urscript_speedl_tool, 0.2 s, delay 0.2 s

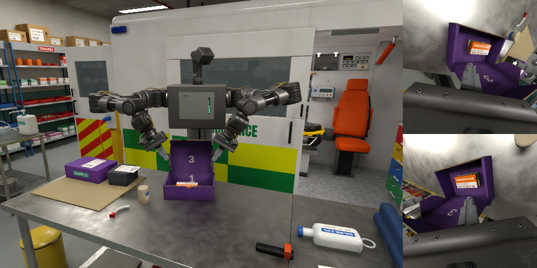R -173 405 1070, 52 86 -3, -85 52 5, 0. L 62 404 1056, -51 86 3, -86 -51 5, 0. Base. Camera 586, 0 26 97, 100 1 0

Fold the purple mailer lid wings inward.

speedl(in_tool([-0.084, 0.109, -0.102, 0.00, 0.00, 0.00]), a=5) # right
rq_move(255) # right
speedl(in_tool([-0.086, -0.108, -0.098, 0.00, 0.00, 0.00]), a=5) # left
rq_move(255) # left
set_base([0.000, 0.000, 0.00])
